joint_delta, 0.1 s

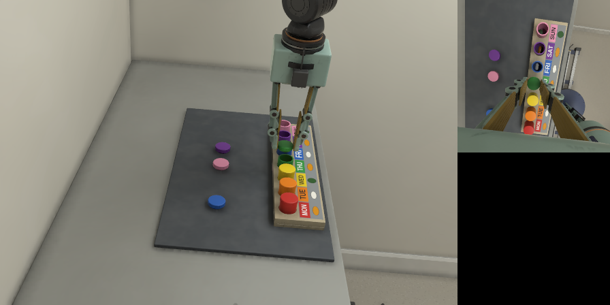R joints 9 29 128 -6 20 54, 621 -102 104, 5 -4 -100, -84 -55 -1, 37. Torso joints 145. Base. Camera 103 904 766, 47 -70 -54, -80 -59 7

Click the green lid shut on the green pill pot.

R491505511463488540489 B500500500
